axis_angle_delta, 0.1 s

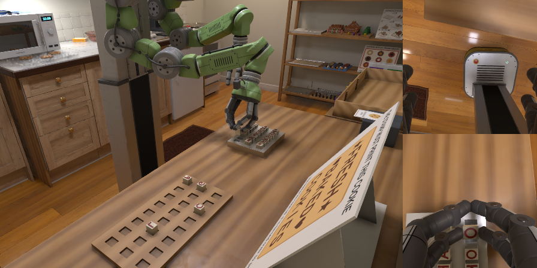R 479 -178 77, -8 -47 -88, -99 16 0, 0, tips 18 -5 146, 18 8 146, -18 17 147, -18 -16 146. L 344 182 127, 0 0 -100, 0 -100 0, 126, tips 18 74 147, 18 -74 147, -18 -74 147, -18 74 147. Base. Camera 773 -978 486, -42 78 -46, 89 46 -2

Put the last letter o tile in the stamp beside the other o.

right position: 0.1 1.5 -0.5; rotation: 1.00 -0.03 -0.01 0.5; thumb: 0.0 0.3 -0.2; index: 0.0 -0.3 -0.2; middle: 0.0 -0.5 -0.2; ring: 0.0 0.6 -0.2
left position: 0.0 0.0 0.0; rotation: 0.24 -0.97 0.09 0.1
base: 0.0 0.0 0.0
